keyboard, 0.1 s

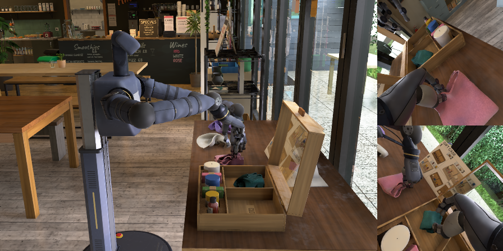R 175 538 1484, 1 100 0, 89 -1 46, 26, tips 15 26 124, 24 68 125, 6 67 125, -10 40 66, -22 40 60. L 209 684 1695, 1 100 9, 5 -9 99, 1, tips 15 -35 126, 23 -50 126, 8 -51 126, -10 -41 57, -21 -41 52. Base. Camera 743, 0 30 95, 100 2 0

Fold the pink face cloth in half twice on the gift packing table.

R> x1 L> r1 w1 x1
